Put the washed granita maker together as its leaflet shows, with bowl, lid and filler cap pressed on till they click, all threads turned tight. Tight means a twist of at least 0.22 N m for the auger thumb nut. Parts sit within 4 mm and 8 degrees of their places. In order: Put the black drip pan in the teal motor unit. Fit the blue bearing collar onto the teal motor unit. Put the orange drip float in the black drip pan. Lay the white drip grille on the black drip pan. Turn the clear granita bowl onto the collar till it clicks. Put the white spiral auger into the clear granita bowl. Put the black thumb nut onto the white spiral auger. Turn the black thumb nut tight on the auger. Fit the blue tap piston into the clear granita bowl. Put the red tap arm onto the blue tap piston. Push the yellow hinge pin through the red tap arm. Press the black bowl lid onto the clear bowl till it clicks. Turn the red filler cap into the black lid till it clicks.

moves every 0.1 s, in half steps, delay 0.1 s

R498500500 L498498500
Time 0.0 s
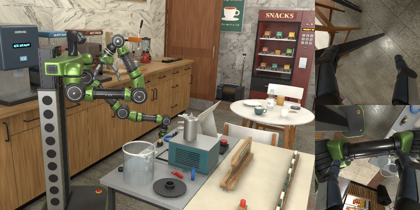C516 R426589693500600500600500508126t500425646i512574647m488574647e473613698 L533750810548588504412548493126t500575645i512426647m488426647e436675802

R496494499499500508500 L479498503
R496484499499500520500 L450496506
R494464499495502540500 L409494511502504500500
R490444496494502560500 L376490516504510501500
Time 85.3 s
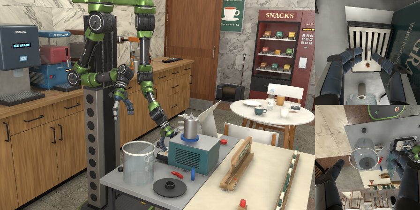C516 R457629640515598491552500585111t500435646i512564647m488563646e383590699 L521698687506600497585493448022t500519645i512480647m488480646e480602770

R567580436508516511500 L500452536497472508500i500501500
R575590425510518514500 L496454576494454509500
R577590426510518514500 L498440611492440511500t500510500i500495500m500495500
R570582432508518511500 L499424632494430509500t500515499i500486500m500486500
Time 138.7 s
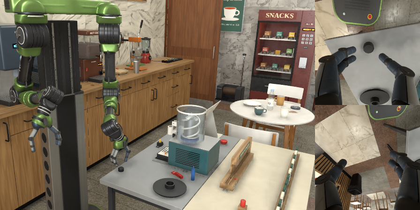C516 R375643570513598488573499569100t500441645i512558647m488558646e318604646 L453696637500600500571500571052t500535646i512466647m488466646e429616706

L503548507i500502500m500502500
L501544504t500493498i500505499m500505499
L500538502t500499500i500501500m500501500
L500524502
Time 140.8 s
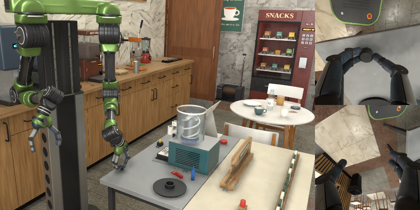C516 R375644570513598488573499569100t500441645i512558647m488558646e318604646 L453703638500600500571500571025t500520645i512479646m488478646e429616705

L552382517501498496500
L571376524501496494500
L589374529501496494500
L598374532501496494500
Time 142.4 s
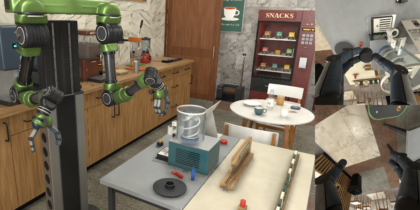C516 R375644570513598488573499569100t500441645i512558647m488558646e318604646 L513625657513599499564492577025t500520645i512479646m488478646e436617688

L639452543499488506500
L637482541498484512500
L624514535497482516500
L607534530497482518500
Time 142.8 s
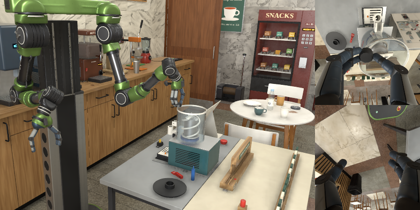C516 R375644570513598488573499569100t500441645i512558647m488558646e318604646 L536616664510600499559495581025t500520645i512479646m488478646e457612680

L580540521499484516500
L556536515498488510500
L531524509499494506500
hold
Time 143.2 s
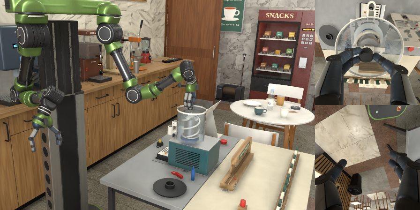C516 R375643570513598488573499569100t500441645i512558647m488558646e318604646 L551621668500600499551501586025t500520645i512479646m488478646e471607679

hold
hold
L496498499500500498500
hold
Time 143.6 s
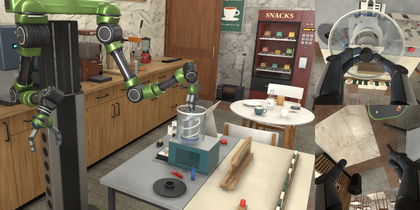C516 R375643570513598488573499569100t500441645i512558647m488558646e318604646 L553623669499600498550502586025t500520645i512479646m488478646e472606679

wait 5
L498498502
Lt500490497m500511496
hold
hold
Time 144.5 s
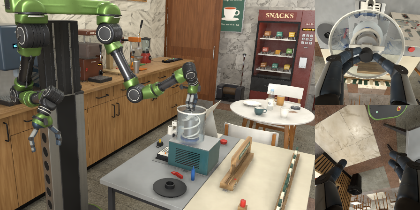C516 R375643570513598488573499569100t500441645i512558647m488558646e318604646 L553623668499600498550502586025t500520645i512479646m488478646e472606679

L496500501
L495504503
L495508503498500502500
L495510503
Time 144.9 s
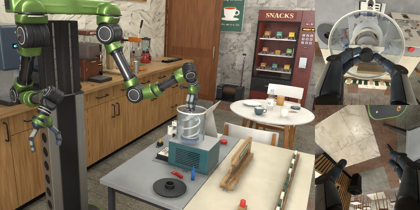C516 R375643570513598488573499569100t500441645i512558647m488558646e318604646 L553623669499600498550502586025t500521645i512479646m488479646e472606679

L498510502
L498510502
L498510502
L498510502
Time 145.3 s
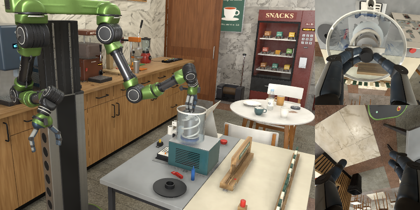C516 R375643570513598488573499569100t500441645i512558647m488558646e318604646 L553625669498600497550503586025t500521645i512479646m488479646e471607679

L498510502
L498510500
L498508500
L498498502
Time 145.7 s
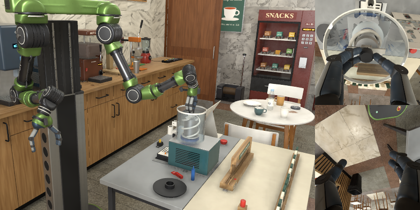C516 R375643570513598488573499569100t500441645i512558647m488558646e318604646 L553627669499600497550503586025t500521645i512479646m488479646e470607680

hold
Lm500509498
hold
hold
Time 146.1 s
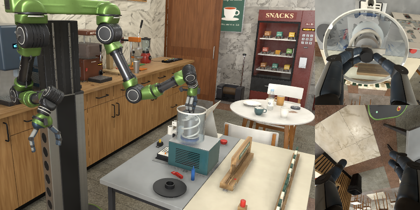C516 R375644570513598488573499569100t500441645i512558647m488558646e318604646 L553627669499600497550503586025t500521645i512479646m488479645e470607680

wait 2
L498502500
L498506500
L498508498
L498512498
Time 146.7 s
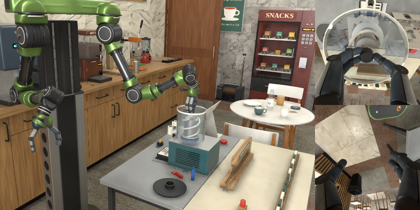C516 R375643570513598488573499569100t500441645i512558647m488558646e318604646 L553627669499600497550503586025t500521645i512479646m488479646e470607680

hold
L500500500
hold
hold
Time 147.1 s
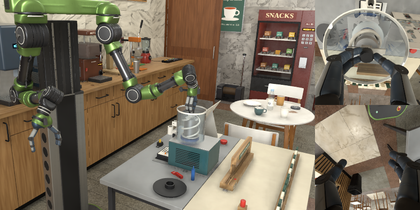C516 R375644570513598488573499569100t500441645i512558647m488558646e318604646 L553627669499600497550503586025t500521645i512480646m488480646e470607680

hold
hold
hold
hold
L496502501
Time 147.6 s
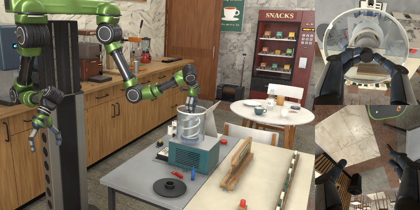C516 R375644570513598488573499568100t500441645i512558647m488558646e318604646 L553627669499600497550503586025t500521645i512480646m488479646e471607680

L496504501
hold
L498506500
hold
L498502502
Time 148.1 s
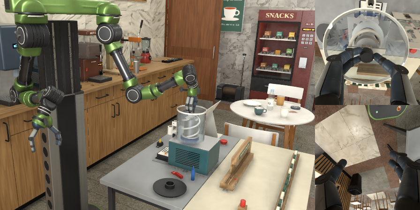C516 R375644570513598488573499568100t500441645i512558647m488558646e318604646 L553627669499600497550503586025t500521645i512480646m488479646e470607680

L496500499
L498502500
L496500499
L496498501
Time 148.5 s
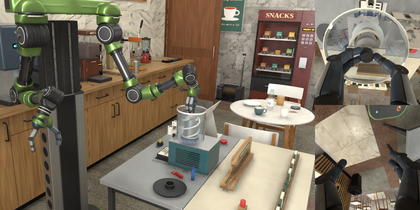C516 R375644570513598488573499569100t500441645i512558647m488558646e318604646 L553627669499600497550503586025t500521645i512480646m488479646e470607680

L496500501
L495498503
L499498504
L499500504
L500502502
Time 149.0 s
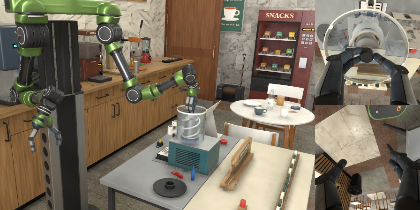C516 R375644570513598488573499568100t500441645i512558647m488558646e318604646 L553627669499600497550503586025t500521645i512480646m488479646e470607680

L498504502
hold
hold
L500506500
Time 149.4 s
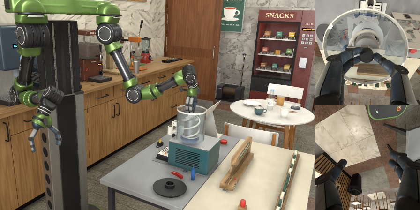C516 R375644570513598488573499568100t500441645i512558647m488558646e318604646 L553627669499600497550503586025t500521645i512480646m488479646e470607680

L500504502
L502502500
hold
L502500498
L501498496
L501500496
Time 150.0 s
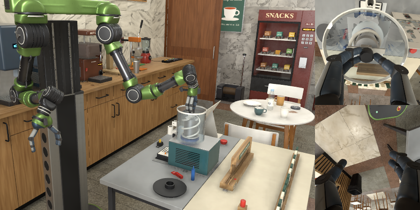C516 R375644570513598488573499569100t500441645i512558647m488558646e318604646 L553627669499600497550503586025t500521645i512479646m488479646e471607680

L496498497
L494498497
L492500499
L494502499
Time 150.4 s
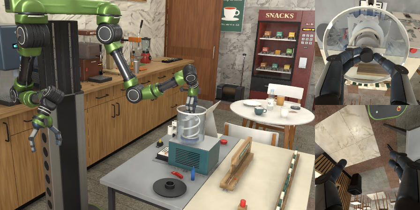C516 R375643570513598488573499569100t500441645i512558647m488558646e318604646 L553627669498600497550503586025t500521645i512480646m488479646e471607679

L496504501
L500504502
L500506502
L498506502
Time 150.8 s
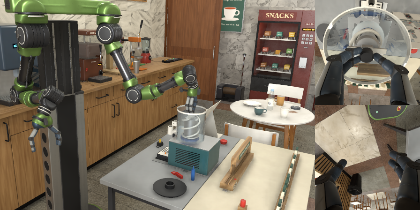C516 R375643570513598488573499569100t500441645i512558647m488558646e318604646 L553628668499600497550503586025t500521645i512480646m488479646e470607679

L498508500
L498510500
hold
L498510502
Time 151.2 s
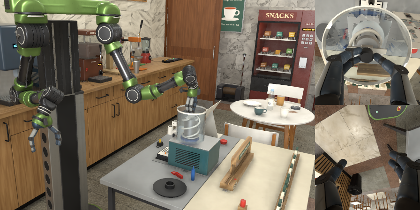C516 R375644570513598488573499569100t500441645i512558647m488558646e318604646 L553628668499600497550503586025t500521645i512480646m488479646e470607679

hold
L498508502
hold
L498506502
L498504500
L498502500
hold
L496500501
hold
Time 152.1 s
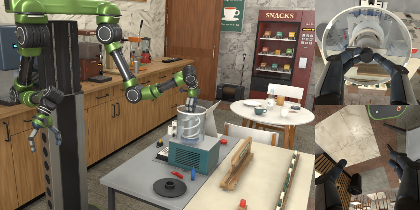C516 R375644570513598488573499569100t500441645i512558647m488558646e318604646 L553628668499600497550503586025t500521645i512480646m488479646e470607679

hold
L497498504
L497500504
L497502504
L497504504
hold
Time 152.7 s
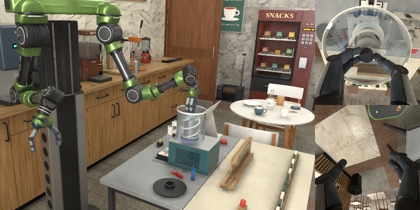C516 R375644570513598488573499568100t500441645i512558647m488558646e318604646 L553628668499600497550503586025t500521645i512479646m488479646e470607680

L497506504
hold
L497504506
L501502504
hold
L500500502
L500498502
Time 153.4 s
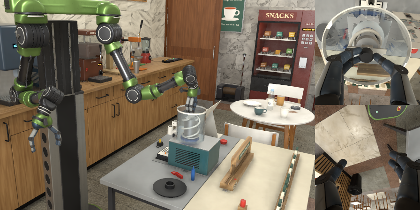C516 R375644570513598488573499568100t500441645i512558647m488558646e318604646 L553628669499600497550503586025t500521645i512479646m488479646e470607680

L500500502
L500504502
hold
L498506502
hold
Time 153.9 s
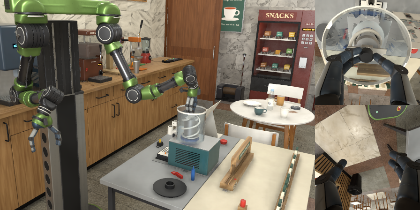C516 R375644570513598488573499569100t500441645i512558647m488558646e318604646 L553628669499600497550503586025t500521645i512479646m488479646e470607680

L500506500
L500502498
L498502498
L496502497
L494500497
L496500497
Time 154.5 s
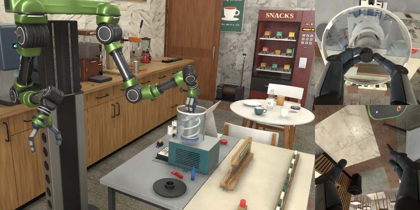C516 R375643570513598488573499569100t500441645i512558647m488558646e318604646 L553628668499600497550503586025t500521645i512479646m488479646e470607679

L496498497
L492498499
L492500499
L494504499
hold
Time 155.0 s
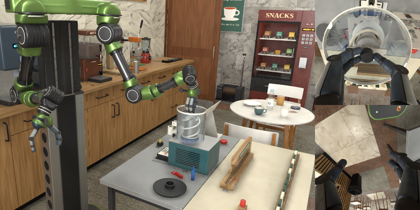C516 R375643570512598488573499569100t500441645i512558647m488558646e318604646 L553628668499600498550503586025t500522645i512480646m488480646e470607679

L496504497
L496506499
hold
L496508499
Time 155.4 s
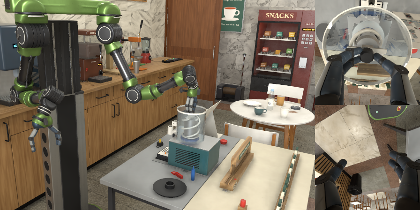C516 R375643570513598488573499569100t500441645i512558647m488558646e318604646 L553628668499600498550503586025t500522645i512480646m488480646e470607679

hold
L494506501
L493504503
hold
L495502505
L496500501
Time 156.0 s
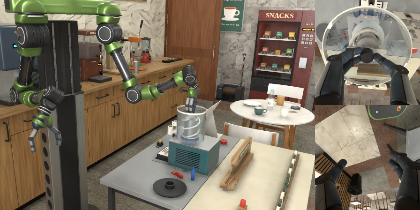C516 R375644570513598488573499568100t500441645i512558647m488558646e318604646 L553628668499600497550503586025t500522645i512480646m488480646e470607679

L496502501
L496504501
L496506501
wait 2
L499504504
L499504508
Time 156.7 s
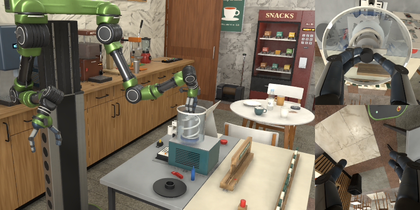C516 R375644570513598488573499568100t500441645i512558647m488558646e318604646 L553628668499600497550503586025t500521645i512480646m488480646e470607680

L499502508
L501500504
L497502504
hold
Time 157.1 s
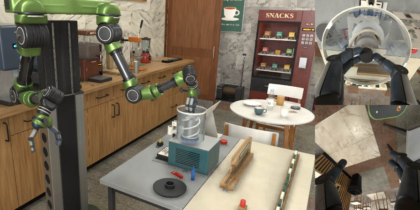C516 R375644570513598488573499568100t500441645i512558647m488558646e318604646 L553628669499600497550503586025t500521645i512479646m488479646e470607680

L497504504
L498506502i500511496m500511496
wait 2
L502504502
L504504503
L504502503
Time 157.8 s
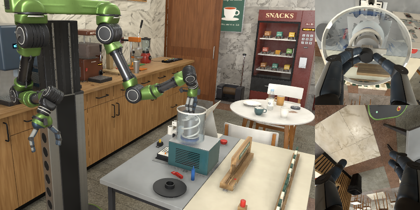C516 R375644570513598488573499569100t500441645i512558647m488558646e318604646 L553628668499600497550503586024t500521645i512479646m488479646e470607680

L502500500
hold
L500502502
L500504502
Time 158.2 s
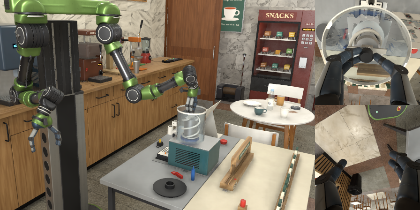C516 R375644570513598488573499569100t500441645i512558647m488558646e318604646 L553628668498600498550503586025t500521645i512479646m488479646e471607679

L500506502
hold
L500506500
L502504498
L503502496
hold
L501500496
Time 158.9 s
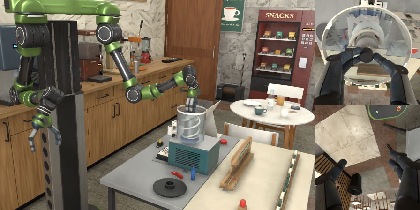C516 R375644570513598488573499569100t500441645i512558647m488558646e318604646 L553628668499600498550503586024t500521645i512479646m488479646e471607679

L498500498
L498502500
L498504500
L498506500
hold
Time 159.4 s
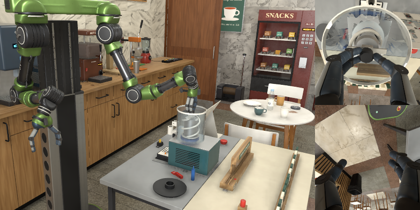C516 R375643570513598488573499569100t500441645i512558647m488558646e318604646 L553628668499600498550503586025t500521645i512479646m488479646e470607679

L499504496
L497502493
hold
hold
L497500495t500489497i500509497m500509497
